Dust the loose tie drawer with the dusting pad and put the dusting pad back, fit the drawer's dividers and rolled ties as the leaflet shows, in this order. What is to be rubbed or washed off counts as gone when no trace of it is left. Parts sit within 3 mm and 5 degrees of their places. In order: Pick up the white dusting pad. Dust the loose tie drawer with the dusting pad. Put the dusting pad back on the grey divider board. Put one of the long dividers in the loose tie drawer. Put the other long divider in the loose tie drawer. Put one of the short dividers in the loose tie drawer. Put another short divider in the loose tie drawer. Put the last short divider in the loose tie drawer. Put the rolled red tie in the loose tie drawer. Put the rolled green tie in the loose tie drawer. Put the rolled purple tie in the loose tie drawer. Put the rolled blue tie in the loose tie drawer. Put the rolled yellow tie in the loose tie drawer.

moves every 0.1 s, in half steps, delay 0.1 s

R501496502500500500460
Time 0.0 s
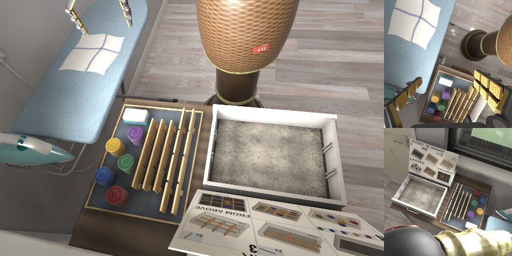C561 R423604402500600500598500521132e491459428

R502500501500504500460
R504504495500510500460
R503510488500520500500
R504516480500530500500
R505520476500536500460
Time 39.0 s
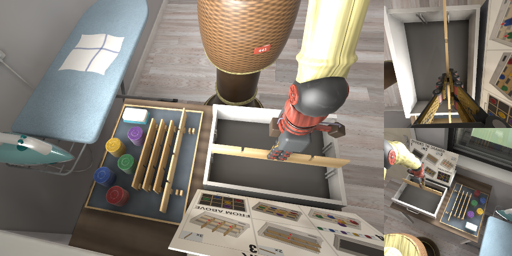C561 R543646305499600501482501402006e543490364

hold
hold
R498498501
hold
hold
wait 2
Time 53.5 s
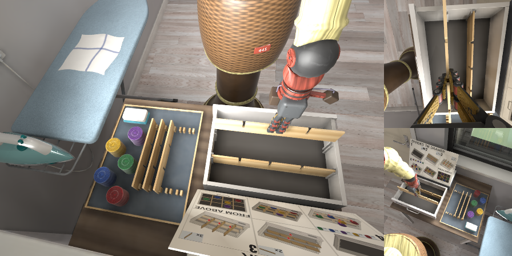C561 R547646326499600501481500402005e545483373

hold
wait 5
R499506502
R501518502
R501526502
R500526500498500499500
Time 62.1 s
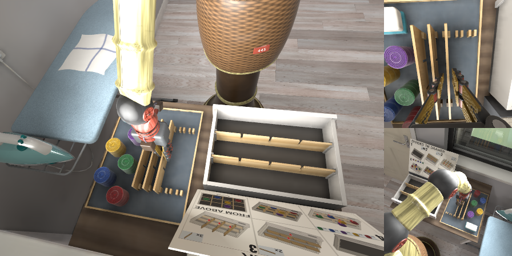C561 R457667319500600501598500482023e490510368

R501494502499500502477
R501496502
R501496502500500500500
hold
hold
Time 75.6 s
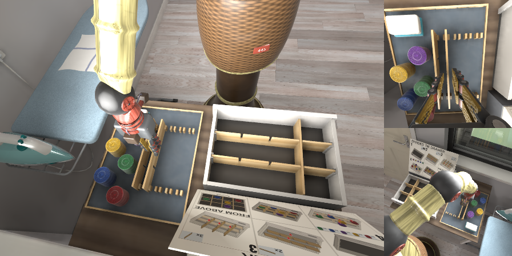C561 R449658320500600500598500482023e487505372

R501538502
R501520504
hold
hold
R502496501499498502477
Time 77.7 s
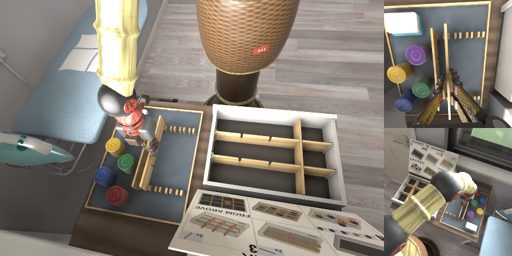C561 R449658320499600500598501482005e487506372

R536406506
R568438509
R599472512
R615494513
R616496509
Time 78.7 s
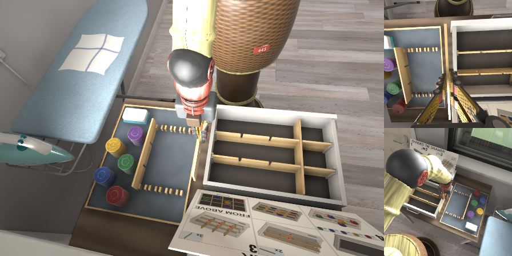C561 R493642321498600500598502482005e513485375

R615498490
R614496487
R614496487
R614496489
R612496489
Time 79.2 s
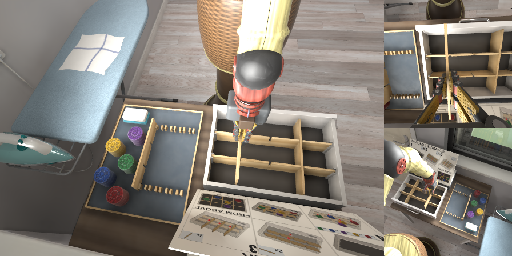C561 R523642318498600500598502482005e530483373

R601498490
R586502492
R560506495
R535508495
R513508498
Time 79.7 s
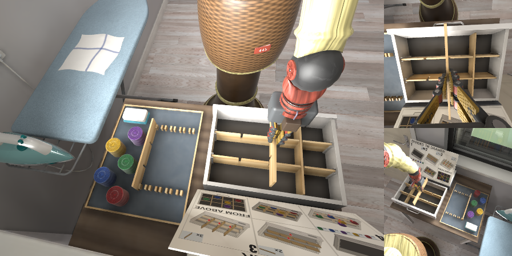C561 R543643315498600500598502482005e543484371

R502508499
hold
hold
hold
hold
hold
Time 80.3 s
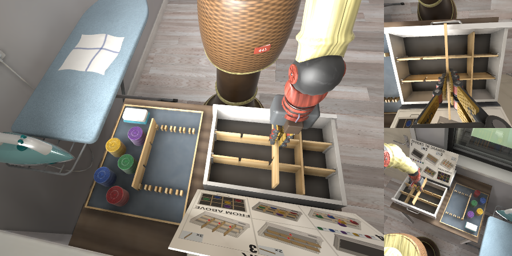C561 R545645315499600500598501482005e544486370

hold
R497498503
hold
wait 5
R499506502
R499518504
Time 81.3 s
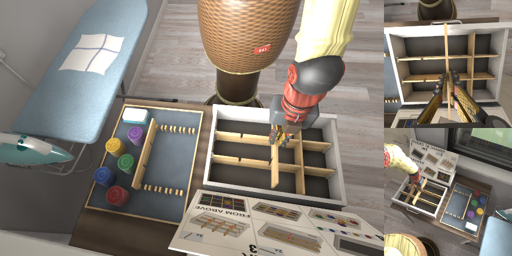C561 R545645315499600500598501482005e544486370

R498526506
R499526504498502499500
R499526502
R499526502
R499526502
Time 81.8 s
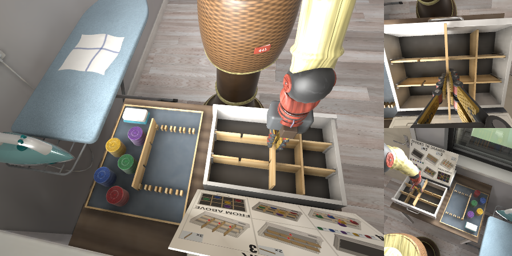C561 R545653315499600500598501481005e544490367

R499526502
R499526502
R499526502
R499528502
R499530502
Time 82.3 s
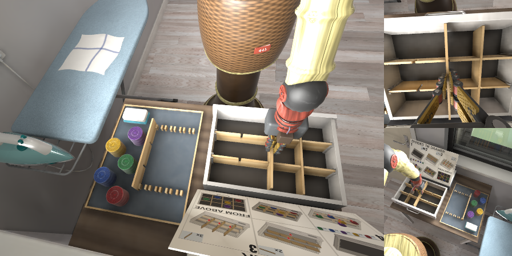C561 R545661315500600500598500481005e544496363

R499526502
R499522502
R499510502
hold
hold
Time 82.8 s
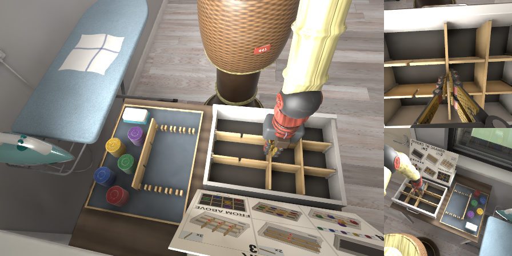C561 R545666315500600500598500481005e544501360

R499500502500500500514
hold
hold
hold
hold
hold
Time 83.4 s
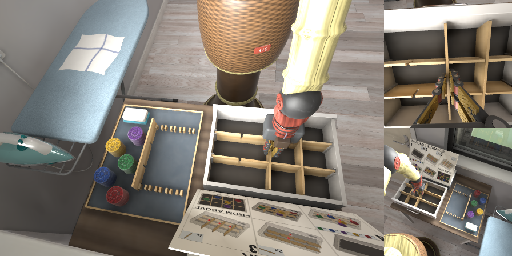C561 R545667315500600500598500481010e544502360

hold
hold
R501488504
R501472502
R498452501
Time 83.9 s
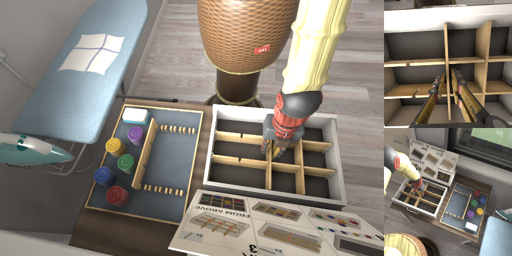C561 R545666315500600500598500481020e544501360

R496432501
R474430505
R438442505
R405464510502500499503
R390482507
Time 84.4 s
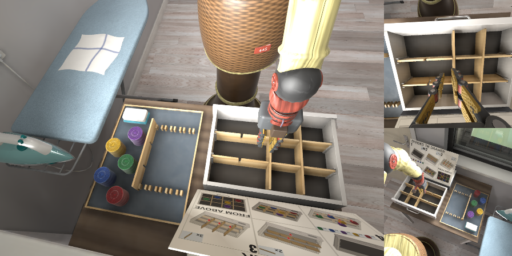C561 R537651316500600500598500481020e540490367

R385494510
R384498512
R386498511499500502503
R386498511
R386496511
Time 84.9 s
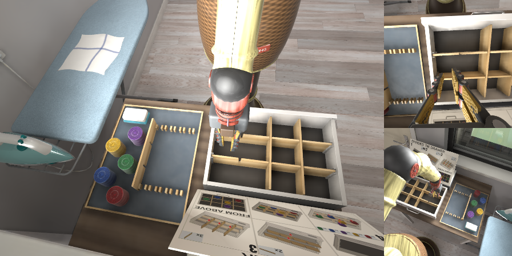C561 R511650318501600500598499481023e523490369

R386496511
R386498511
R386498511
R388496511
R388496511
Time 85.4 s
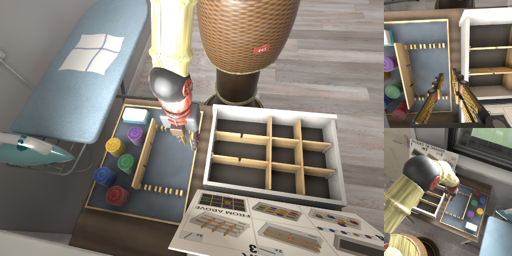C561 R478650321501600500598499481023e505492372

R387496509
R388498511501498502500
R395496511
R406496508
R429500508
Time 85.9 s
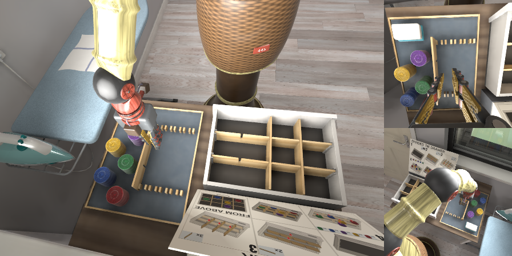C561 R452650323501600501598499482023e490498375

R455502506
R476504505
R491504504
R495502503
hold
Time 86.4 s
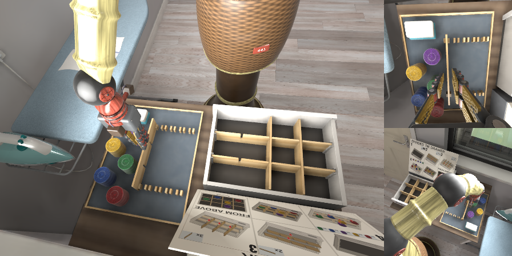C561 R440652324500600501598500482023e483502376

hold
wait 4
R504496501
R506496502
hold
hold
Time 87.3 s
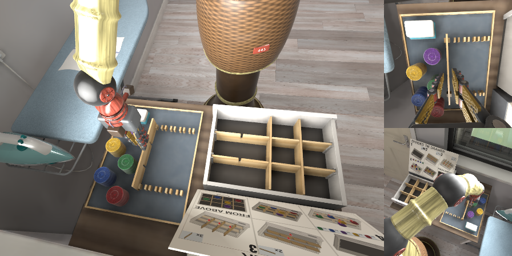C561 R440652324500600501598500482023e483502376

hold
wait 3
R501512498
R498530493498502499500
R498548493
R499550496
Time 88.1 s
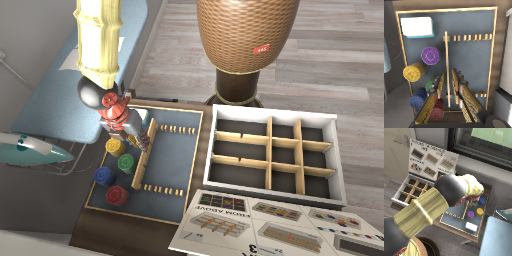C561 R440655323500600501598500482023e483505375

R502546501
R503538503
R501520502
hold
hold
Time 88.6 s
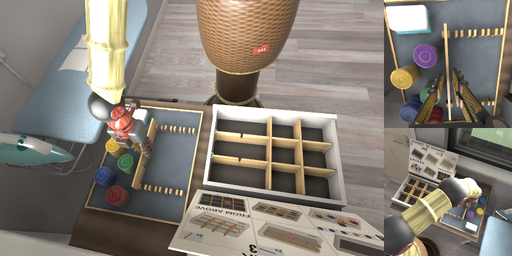C561 R440667322501600500598500481023e480514372

R503496503499500502477
hold
R501496502
hold
hold
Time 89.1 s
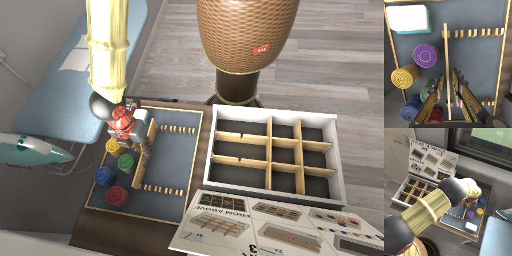C561 R440667322500600500598500481023e481514372

hold
hold
hold
hold
hold
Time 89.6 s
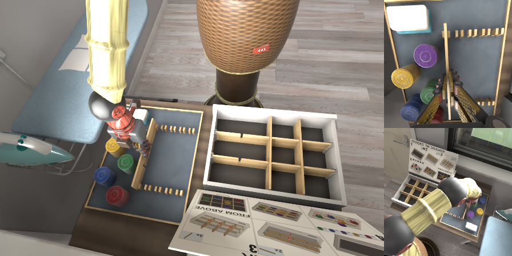C561 R440667322500600500598500481006e481514372

hold
hold
R501478502
R501458502
R501432502
R505416504
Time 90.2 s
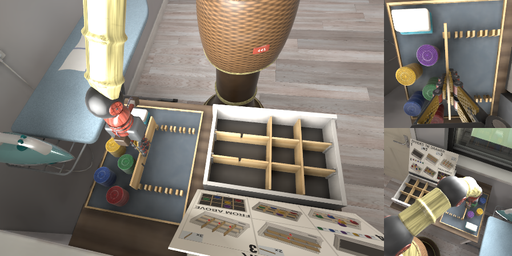C561 R440662322499600500598501481005e481511373

R516402503
R530404503
R563434504
R594470506
R612494508
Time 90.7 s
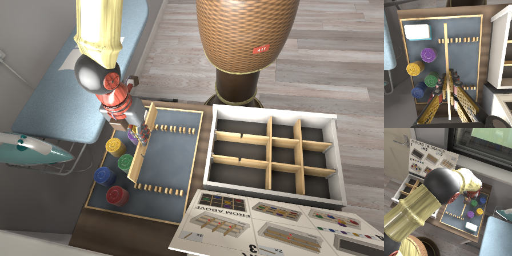C561 R449642322499600500598501481005e489494378

R615496506
R613496506
R611496505
R612496501
R613496499
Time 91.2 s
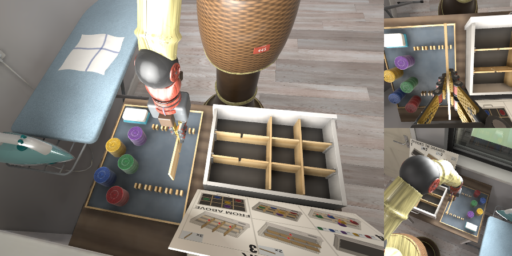C561 R475642323499600500598501481005e504487377

R614496496
R612496493
R612496493
R610496493
R600498494
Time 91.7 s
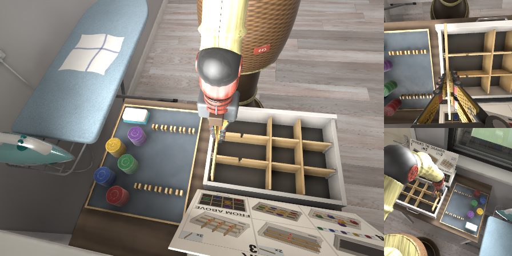C561 R506642321499600500598501481005e520483375

R582502497
R555506497
R532508499
R513508500
R504508501
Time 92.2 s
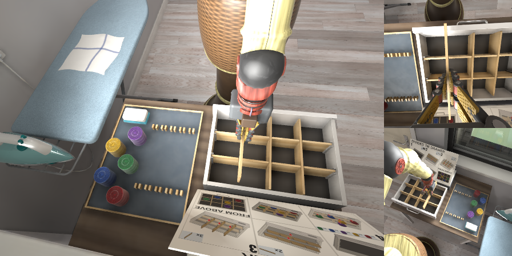C561 R522644319499600500598501481005e530484373

hold
hold
hold
hold
hold
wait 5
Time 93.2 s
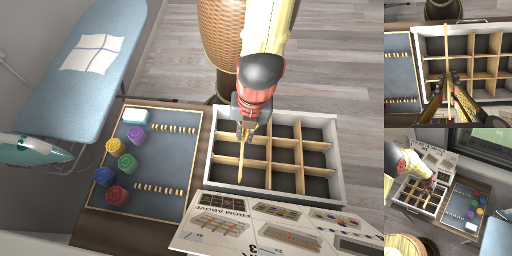C561 R522645319499600500598501481005e531485372

hold
R499508502500498500500
R499520504
R499526504
R499526502
R499526502
R499526502
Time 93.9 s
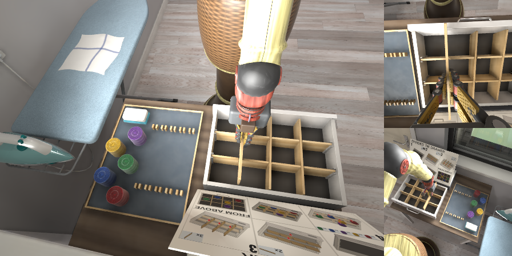C561 R522650319500600500598500482005e530489369

R501526502
R501526502
R501526502
R501526502
R501530502
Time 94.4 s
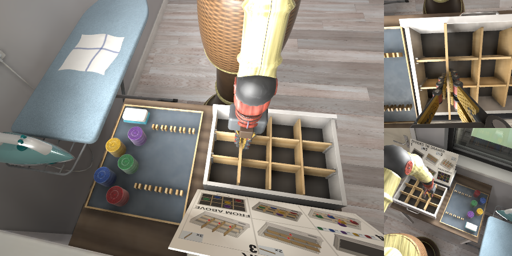C561 R522658319500600500598500482005e529494366

R501530502
R501528502
R502520501
R501512502
hold
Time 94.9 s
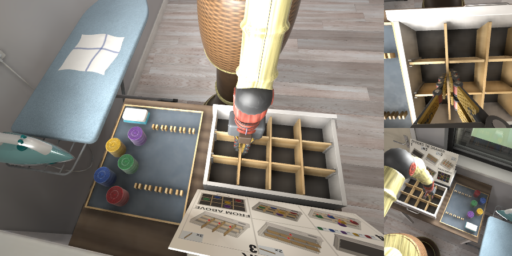C561 R522666319500600500598500482005e529501362

hold
R501496502
hold
hold
hold
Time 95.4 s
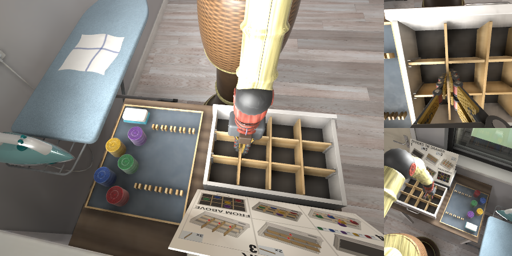C561 R522666319500600500598500482005e529501362

R499498502500500500514
hold
hold
hold
hold
hold
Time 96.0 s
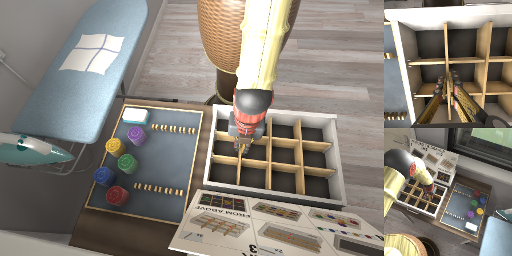C561 R522666319500600500598500482007e529501362

hold
hold
R501490502
R501476502
R501458502
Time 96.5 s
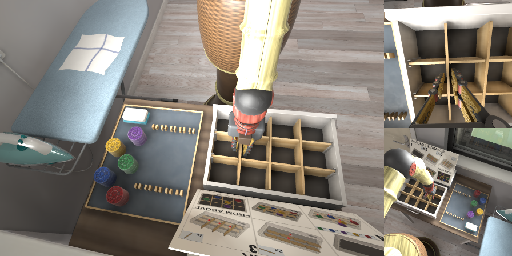C561 R522666319500600500598500482020e529501362

R498438501
R480430496
R446440484
R414462473501500498540
R394482463501500498540
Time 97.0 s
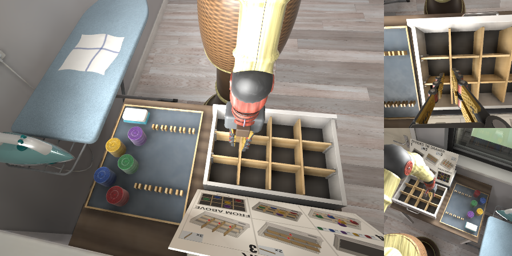C561 R517653318499600500598501482020e527491368

R388494463502500501540
R390498464501500502540
R392496464499500502540
R393494467499500502540
R393496467
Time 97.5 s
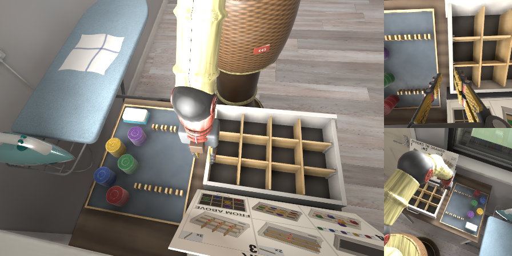C561 R489651308501600501598500482039e511496366

R392496464
R392496464
R392496464498502501500
R392496464
R392496464
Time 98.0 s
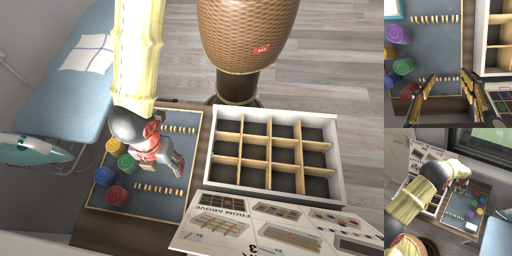C561 R464651300501600501598500482070e496506364

R392496464
R393496467
R397496466
R406496471
R424500476
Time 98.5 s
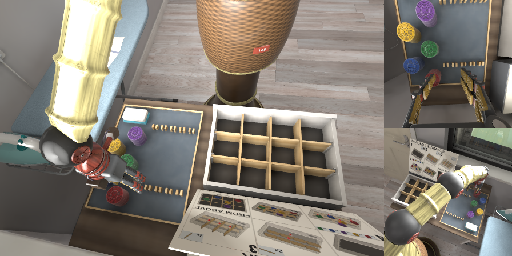C561 R433651289501600501598499482070e482523361

R451504484
R475508493
R492506500
R498504501
hold
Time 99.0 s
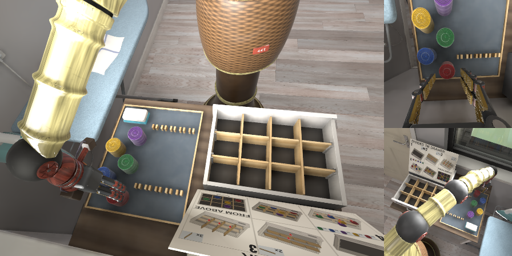C561 R420653285500600501598500481070e477535360

hold
hold
hold
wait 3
R505494506
hold
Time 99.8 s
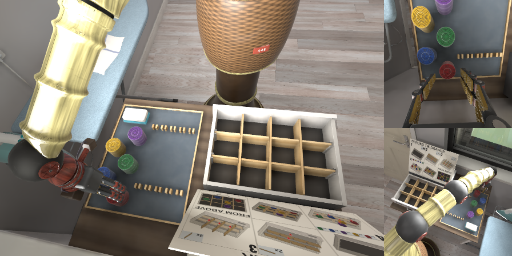C561 R420654285500600500598500481070e477536360

hold
R503496503
hold
hold
hold
hold
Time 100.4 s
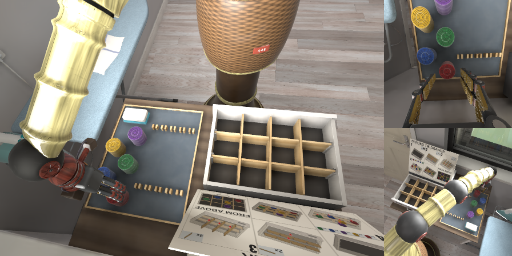C561 R420653285500600500598500481070e477535360

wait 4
R501508504
R501522504
R500534506500498500500
R499536504
R499534504
R501528502
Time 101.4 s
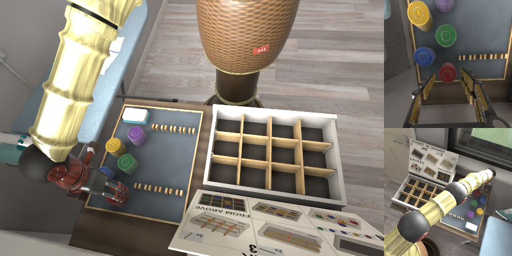C561 R420660285500600501598500482070e476541360

R501512502
hold
hold
R503494503499500502480
R503496503
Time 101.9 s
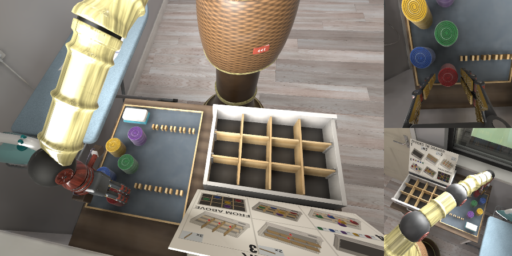C561 R420665285500600501598500482070e476545360

hold
hold
hold
hold
hold
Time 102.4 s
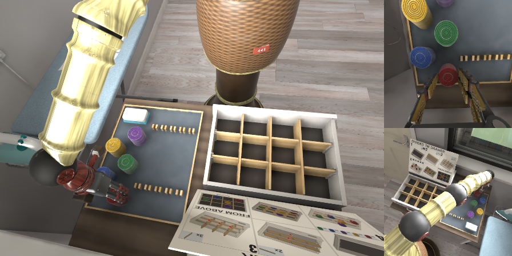C561 R420665285499600501598501482055e476544359

hold
R503496505500500500494
hold
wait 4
R501476502
R501456502
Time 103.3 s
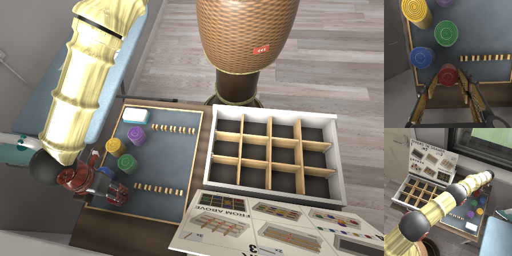C561 R420665285499600501598501482054e476544359

R501422502
R507404506
R524398509
R551412517501500498500
R583444524
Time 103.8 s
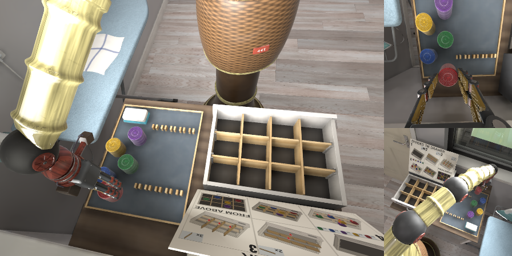C561 R422645286499600500598501482054e478528361

R602474530
R611494534
R611496534
R611496534
R611496534
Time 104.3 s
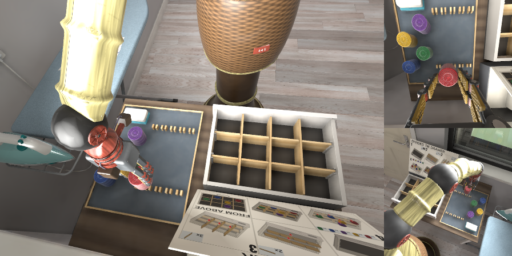C561 R449641293499600500598501482054e491507364

R611496534
R611496532
R611496534
R611496534501502498500
R611496534
